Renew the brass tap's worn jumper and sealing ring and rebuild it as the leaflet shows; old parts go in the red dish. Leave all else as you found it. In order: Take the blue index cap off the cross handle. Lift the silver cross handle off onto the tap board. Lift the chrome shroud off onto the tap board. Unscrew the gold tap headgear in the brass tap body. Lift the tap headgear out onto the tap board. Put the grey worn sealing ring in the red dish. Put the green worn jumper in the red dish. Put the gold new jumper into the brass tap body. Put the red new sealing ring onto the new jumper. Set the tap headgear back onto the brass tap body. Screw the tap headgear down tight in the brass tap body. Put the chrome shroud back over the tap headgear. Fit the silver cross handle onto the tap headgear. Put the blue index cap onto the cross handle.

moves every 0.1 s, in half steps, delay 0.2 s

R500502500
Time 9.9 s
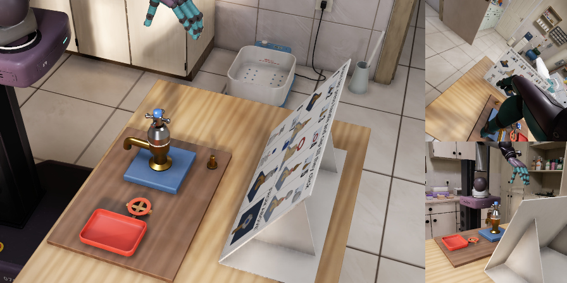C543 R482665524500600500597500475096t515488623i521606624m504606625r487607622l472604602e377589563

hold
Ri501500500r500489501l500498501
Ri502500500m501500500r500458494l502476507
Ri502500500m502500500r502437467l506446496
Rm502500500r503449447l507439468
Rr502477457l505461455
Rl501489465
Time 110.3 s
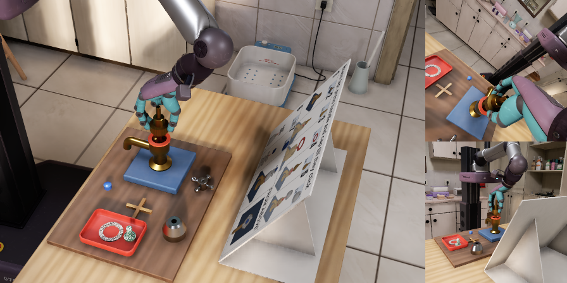C543 R476698477500600500404500527033t516521624i523570626m506569625r490543556l478542551e457614539

R497524500
R497512500
hold
hold
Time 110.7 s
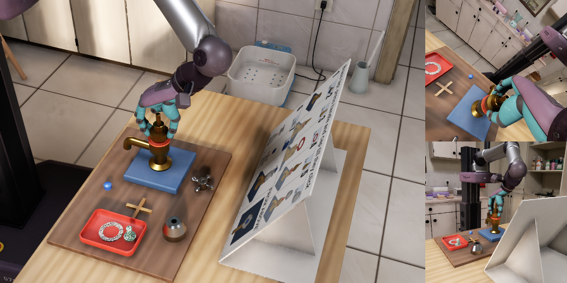C543 R476703477500600500404500527033t516521624i523570626m506569625r490543556l478542551e457617539

R499502499500522500500
R499502499500548500500
R499502499500584500500
R499502499500610500500
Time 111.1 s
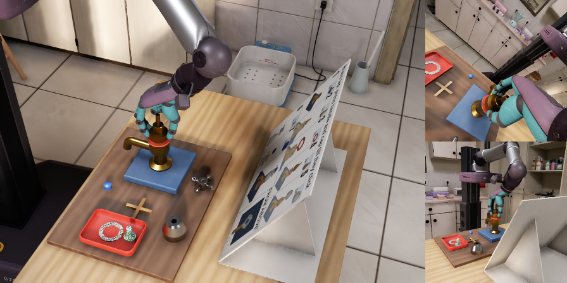C543 R475704477500600500404500530033t516521624i523570626m506569625r490543556l478542551e457618538

R499502499500628500500
R499502499500634500500t503531490m501485495
R499502499501636499500
R497502497501636499500e472442469
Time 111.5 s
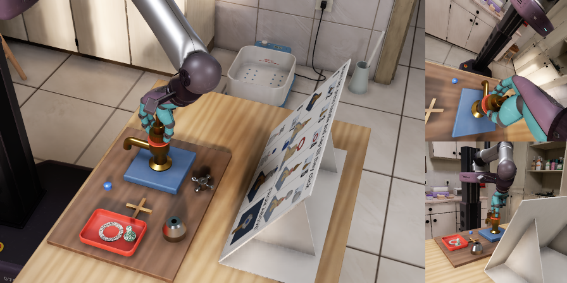C543 R476704477500600499436500577033t515522624i523570626m506570625r490543556l478542551e452619526

R496502499500636497500
R497502500500636497500
R497502500500636500500
R497502500501636499500
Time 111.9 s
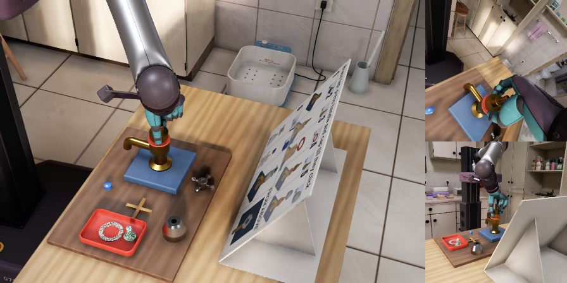C543 R476704477500600500510500599033t514522624i524570626m507570626r490543556l478542551e448611521

R497502500500636500500
R497502500499636499500
R497502500500634500500
R497502500500634500500
